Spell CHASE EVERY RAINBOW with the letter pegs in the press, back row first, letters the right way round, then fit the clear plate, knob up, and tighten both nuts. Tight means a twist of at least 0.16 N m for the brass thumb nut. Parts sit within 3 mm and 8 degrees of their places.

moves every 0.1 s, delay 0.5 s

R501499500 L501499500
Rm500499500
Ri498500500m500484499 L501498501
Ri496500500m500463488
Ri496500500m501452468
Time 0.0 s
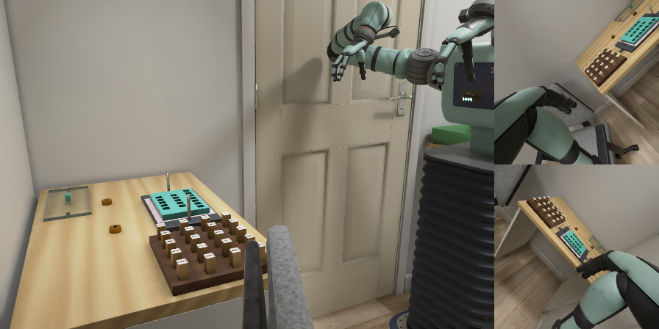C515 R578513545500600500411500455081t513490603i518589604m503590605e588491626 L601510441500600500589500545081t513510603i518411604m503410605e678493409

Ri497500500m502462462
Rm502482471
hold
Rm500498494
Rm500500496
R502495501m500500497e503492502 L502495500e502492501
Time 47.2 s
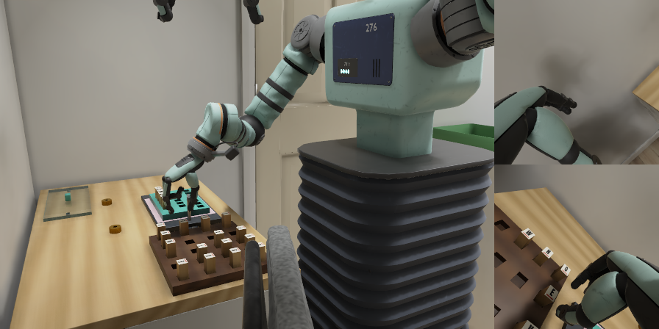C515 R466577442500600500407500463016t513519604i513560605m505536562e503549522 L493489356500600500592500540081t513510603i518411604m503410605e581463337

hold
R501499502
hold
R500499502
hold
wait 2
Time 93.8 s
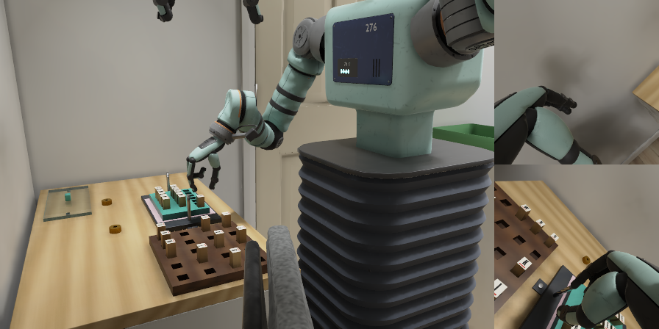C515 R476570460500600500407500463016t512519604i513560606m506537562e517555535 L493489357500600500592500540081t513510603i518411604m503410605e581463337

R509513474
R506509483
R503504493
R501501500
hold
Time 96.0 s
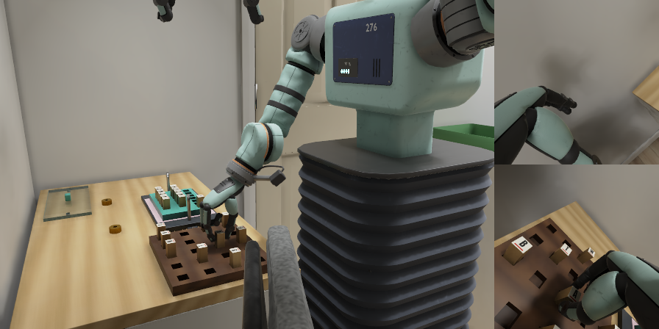C515 R487584425500600500407500463007t513524604i513551606m506537562e514554508 L493489357500600500592500540081t513510603i518411604m503410605e581463337

R497456510t501513496i502488495m500500497
R492467526i502488496m500500497e497501509
R487482542e490500530
R485491550e496502539
R484497553m500500497
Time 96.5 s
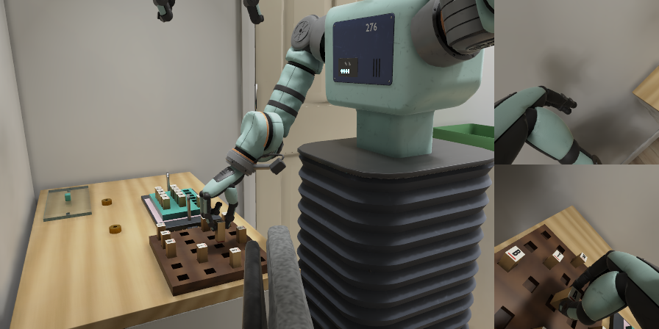C515 R487576425500600500407500463005t513525604i513549605m506537560e514554507 L493489356500600500592500540081t513510603i518411604m503410605e581463337

R484500553
R484499552
R484499552m500500498e499489551
R485501550e500484552
R487512543
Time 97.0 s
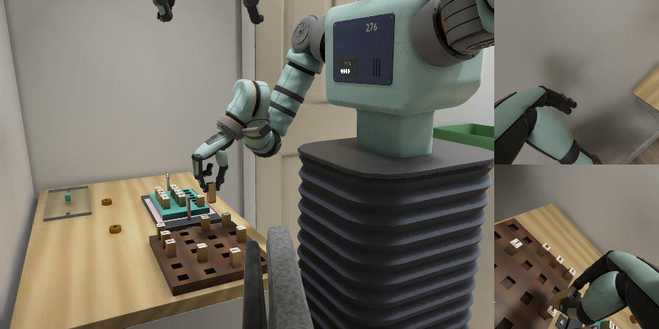C515 R481564444500600499407499463005t513526604i513549605m506537557e513555516 L493489357500600500592500540081t513510603i518411604m503410605e581463337

R490523534
R494525520
R499520506
R501511501
hold
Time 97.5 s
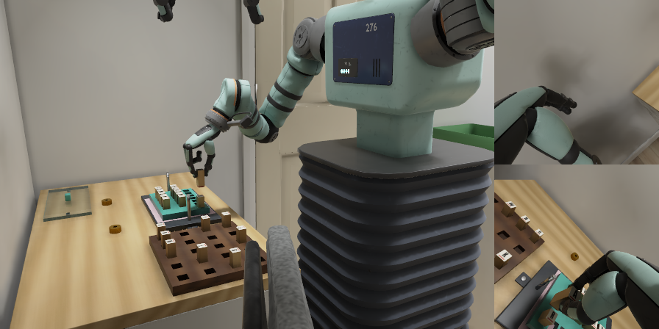C515 R472565472500600499407499463005t513526604i513549605m506537554e514551544 L493489357500600500592500540081t513510603i518411604m503410605e581463337

R501499500
hold
hold
hold
hold
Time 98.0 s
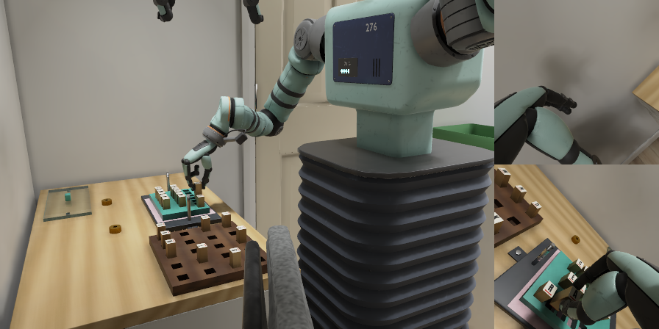C515 R469576479500600500407500463005t513526604i513549605m506537553e519547556 L493489357500600500592500540081t513510603i518411604m503410605e581463337

R501499500
hold
R501498500
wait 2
R499503501
R498508502
R499509502
R501508501
R501508500
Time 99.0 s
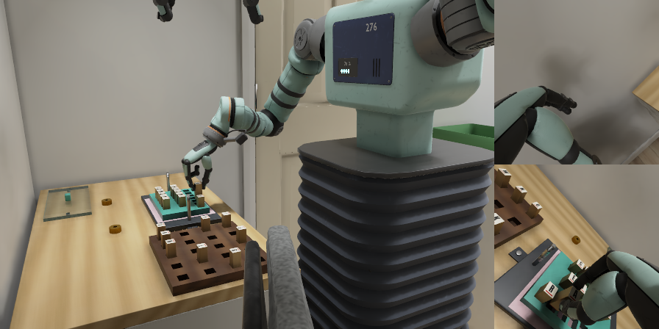C515 R470576479500600500407500463005t513526604i513549605m506537553e519548555 L493489357500600500592500540081t513510603i518411604m503410605e581463337

R501508500
R501505501
hold
hold
Rt501509498i502490497m500501499
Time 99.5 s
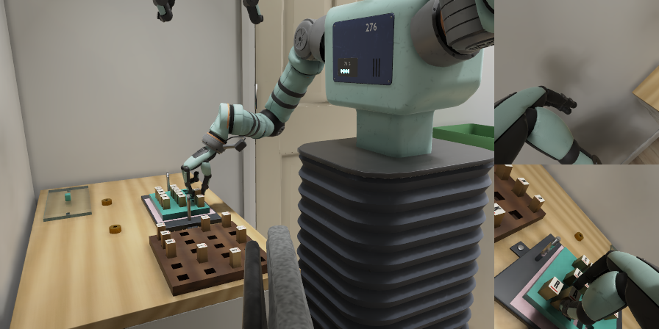C515 R469580479500600500407500463005t513526604i513549605m506537553e520548556 L493489357500600500592500540081t513510603i518411604m503410605e581463337

Rt500503499i500497499m500501500
Rt500499500i500501500m500499500
Rt500499500m500499501
Rt500498500i500502500
Rt500498500i500502500
Rt500494500i499507500m500500501
Rt500494500i500508499m500500504
Rt500496501i500507500
Rt500500501m499500505
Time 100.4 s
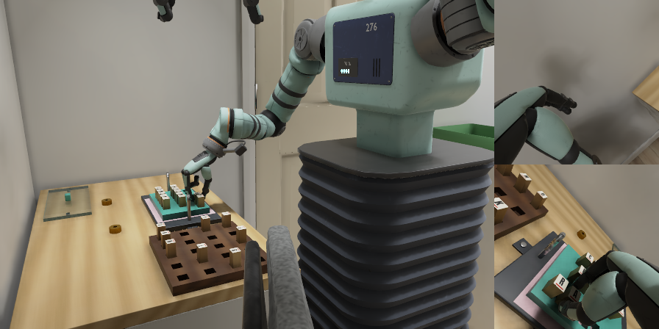C515 R469583479500600500407500463008t513524604i513551606m506537554e521548556 L493489357500600500592500540081t513510603i518411604m503410605e581463337

R501497500t500501500m499500505
R500489500t500501500
R501480499m500500502
R505473494m500500502
R511471486
R518481475
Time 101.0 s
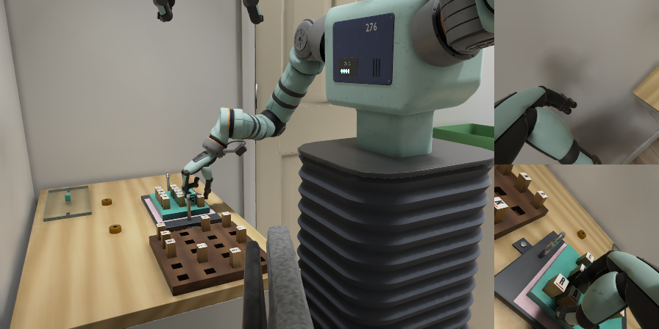C515 R469583479500600500407500463017t513518605i513559605m506537558e521548556 L493489357500600500592500540081t513510603i518411604m503410605e581463337

R524494466e499515465
R526502463
R525506463
R523510466
R521513471e506506477
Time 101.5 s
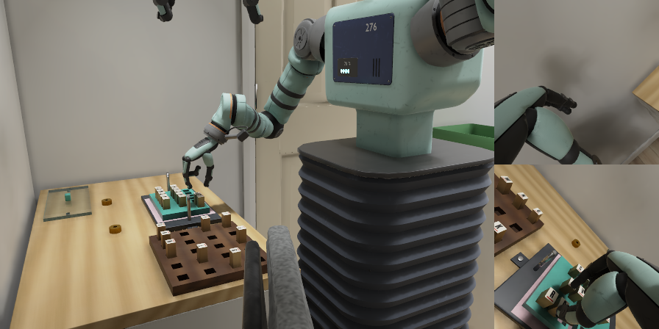C515 R471572476500600500407500463017t513519605i513560606m505536562e519549552 L493489357500600500592500540081t513510603i518411604m503410605e581463337

R516512479e502503485
R510509487
R506504495
R502500500
hold
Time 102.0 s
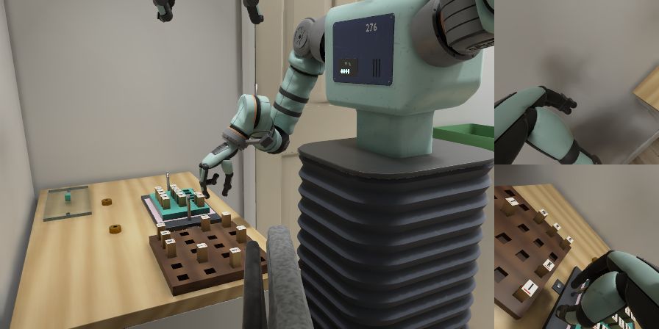C515 R484574456500600500407500463017t513519605i513560606m505536563e522557533 L493489356500600500592500540081t513510603i518411604m503410605e581463337

hold
hold
hold
R500505501t500505500i500494500
R500511501
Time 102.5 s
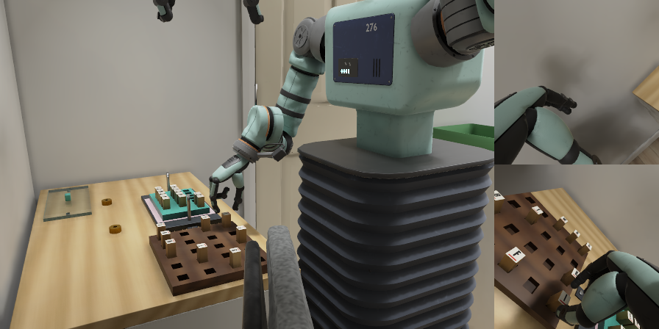C515 R489578449500600500407500463017t513519605i513560606m505536563e523559528 L493489357500600500592500540081t513510603i518411604m503410605e581463337

R501512501t500505500i500494500
R501510502t500505500i500493500
Rt500504500i500493500
R500500501t500505500i501493500
Rt500502499i501496498
R501497501t500507498i501491497m500500498
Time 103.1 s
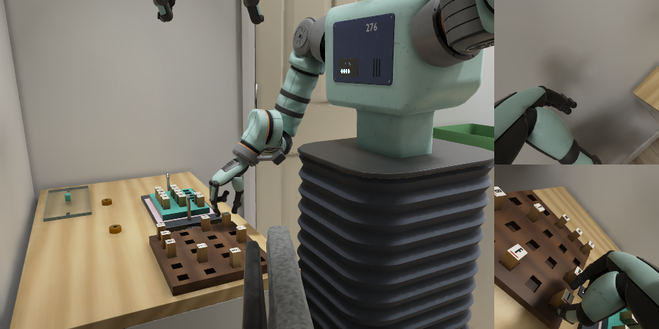C515 R489581449500600500407500463012t513522605i513556606m505536563e523558529 L493489357500600500592500540081t513510603i518411604m503410605e581463337

R501488501t501512496i502487495m500500497
R500477501t501515495i502486495e500501492
R499464503t501515495m500500497e501502487
R497457507i502486495m500500497e504503484
R489466520
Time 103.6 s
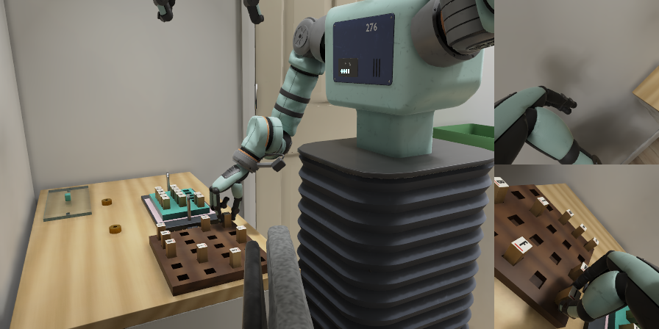C515 R489584449500600500407500463006t513526605i513551606m505536563e522558530 L493489357500600500592500540081t513510603i518411604m503410605e581463337

R480479534m500500497
R475490542
R473496544e490488541
R473498544m500500498e490484544
R475501543
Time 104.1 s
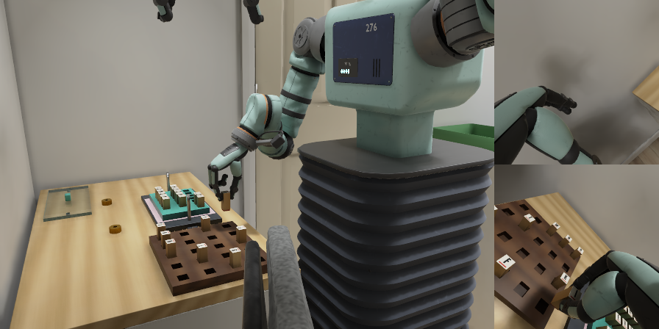C515 R488570450500600499407500463004t513526604i513550606m505537559e524559525 L493489357500600500592500540081t513510603i518411604m503410605e581463337

R479513536
R484523527m500501498
R492524515
R498520505
R501510501
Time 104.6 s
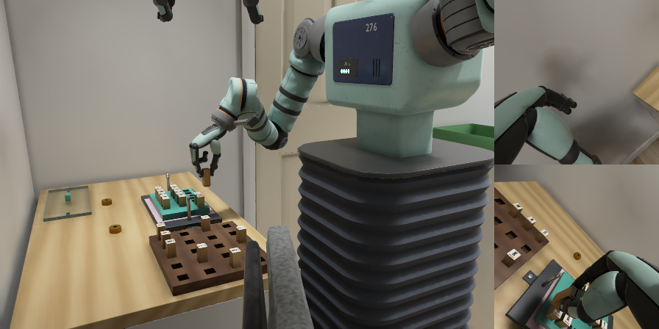C515 R475564472500600500407500463004t513527604i513550606m505537556e520554543 L493489357500600500592500540081t513510603i518411604m503410605e581463337

R502502500
R501499500
hold
R501499500
R500503500
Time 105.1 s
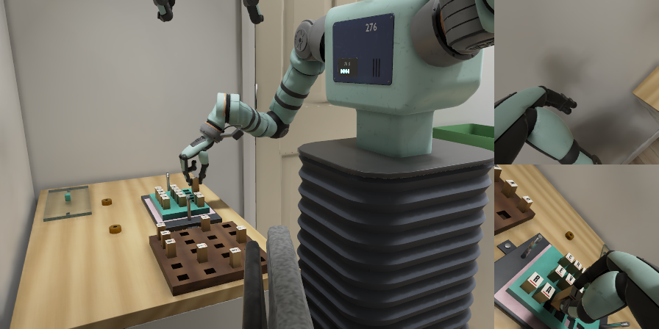C515 R467575484500600500407500463005t513527604i513550606m505538553e524549556 L493489357500600500592500540081t513510603i518411604m503410605e581463337

R500507501
R500509501
R500509501
R501508500
R501508500
hold
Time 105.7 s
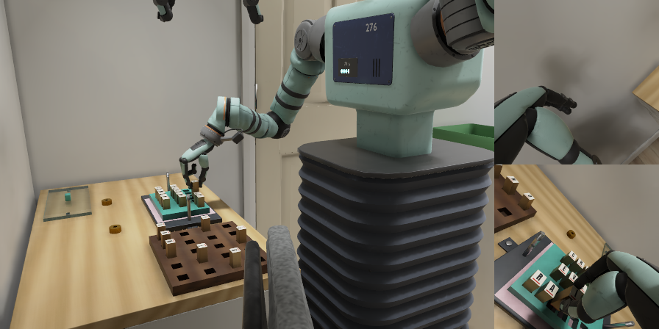C515 R467577484500600500407500463005t513527604i513550606m505538553e524549556 L493489357500600500592500540081t513510603i518411604m503410605e581463337

R501500501
hold
hold
Rt502510497i502489496
Rt501503499i501496499
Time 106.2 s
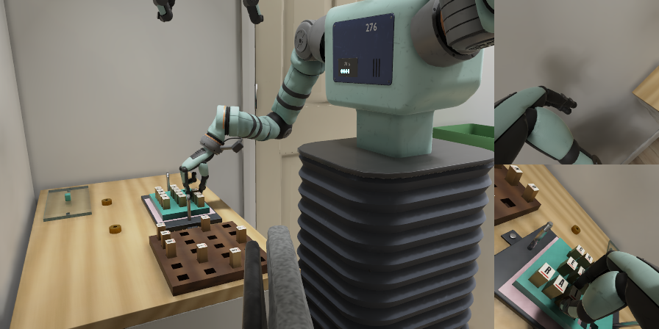C515 R467582484500600500407500463005t513527604i513550606m505538553e526550556 L493489357500600500592500540081t513510603i518411604m503410605e581463337

Rt500499500i500501500
Rt500499500
Rt500499500i500502500
Rt500498500i500502500
R500499500t500494500i500507500m500500501
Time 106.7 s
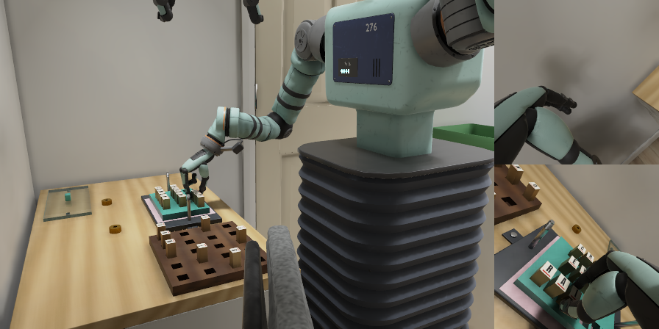C515 R467583484500600500407500463005t513527604i513550606m505538553e526550557 L493489357500600500592500540081t513510603i518411604m503410605e581463337

Rt500492500i499508499m500501503
Rt500495500m500499506
Rt500499500i500503500m500499503
R501497501i500501500m500499505
R501487501t500501500m500499503
R501476498m500500504
R499472485m500500502
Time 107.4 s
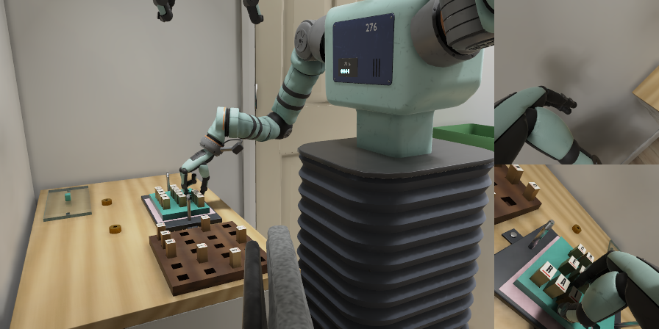C515 R467583484500600500407500463014t513520604i513557606m505538554e526550556 L493489357500600500592500540081t513510603i518411604m503410605e581463337

R497474469m500500502
R496484457
R495494449m500500501e478507452
R495497446e479503451
R495498447
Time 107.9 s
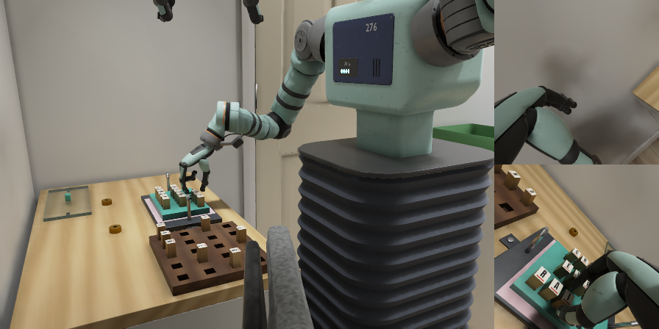C515 R467577484500600500407500463017t513519604i513560605m505536560e525550556 L493489357500600500592500540081t513510603i518411604m503410605e581463337

R496500448
R496503448
R496509450
R496514454e483486469
R497514466e479484481
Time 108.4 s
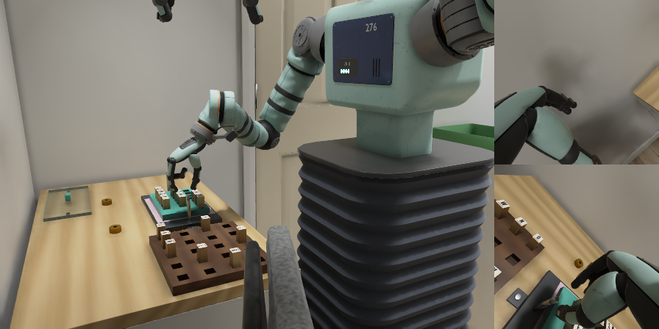C515 R464571459500600500407500463017t513519604i513560605m505536562e513554532 L493489357500600500592500540081t513510603i518411604m503410605e581463337

R497511479e483486490
R498506491e491492496
hold
hold
hold
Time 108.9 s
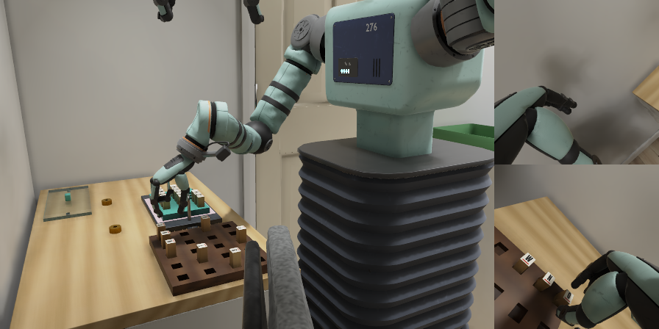C515 R462575431500600501407500463017t513519604i513560605m505536562e506550508 L493489356500600500592500540081t513510603i518411604m503410605e581463337

hold
hold
hold
hold
hold
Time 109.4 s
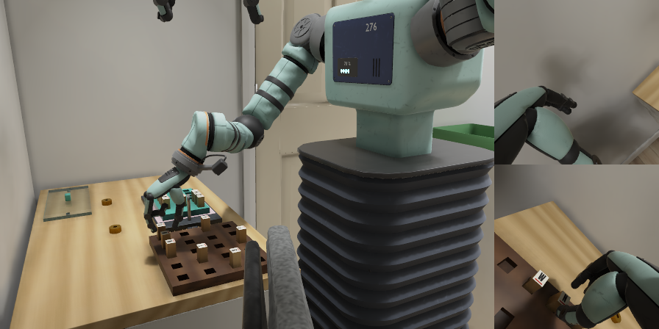C515 R461578425500600500407500463017t513519604i513560605m505536562e501546505 L493489357500600500592500540081t513510603i518411604m503410605e581463337

R501505502t500505500i500495500
R501511502
R501512502
R500510502t500504500i500495500
R500504501t500504500i500495500
Ri500495500
